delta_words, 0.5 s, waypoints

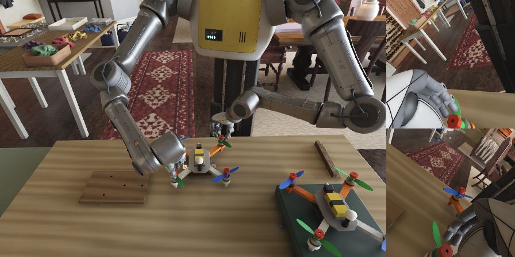R -86 628 594, 1 100 -1, 6 1 100, 31, tips 15 27 134, 25 74 136, 7 75 135, -11 44 71. L 105 626 789, 0 100 0, 69 0 -72, 30, tips 15 -27 134, 26 -74 135, 7 -74 135, -11 -43 71. Base. Camera 1532, -2 59 80, 100 3 0

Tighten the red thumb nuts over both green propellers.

R left 1 up 1 near 1 ccw 38 tipleft 1 open 1t500499500m500500500r500500499 L left 1 ccw 3 tipleft 1 open 1i500500500m500500500r500500500 B501500500
